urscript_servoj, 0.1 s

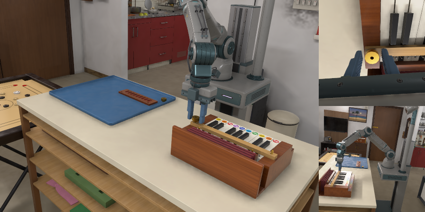R joints 0 49 41 82 -35 61 -134, 600 250 115, 1 0 -100, -4 100 0, 37. Torso joints 521. Base. Camera 1388 765 551, -69 -60 -39, -67 74 4
servoj([-0.0050, 0.8569, 0.7115, 1.4371, -0.6073, 1.0661, -2.3377])
rq_move(169)
set_torso([0.521])
set_base([0.000, 0.000, 0.0000])

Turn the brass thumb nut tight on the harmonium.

servoj([-0.0077, 0.8557, 0.7071, 1.4366, -0.6038, 1.0651, -2.3214])
